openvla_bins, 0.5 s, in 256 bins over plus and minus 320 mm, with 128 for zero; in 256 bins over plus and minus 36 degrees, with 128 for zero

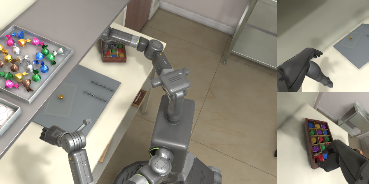R -195 -263 2011, -23 71 67, 54 -47 69, 11, tips 16 28 124, 15 64 126, 7 44 67, -10 41 59, -21 41 53. L -342 204 1364, -15 46 87, 81 57 -16, 96, tips 15 12 123, 21 -106 124, 4 -106 125, -13 -107 122, -28 -104 102. Base. Camera 1495, 13 -62 -77

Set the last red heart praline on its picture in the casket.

127 133 133 126 128 128 0 128 128 128 128 128 128 128 128 128 128 128 128 128 128 128 128 128 128 128 128 128 255 128 128 128 128 128 128 128 128 128 128 128 128 128 128 128 128 128 128
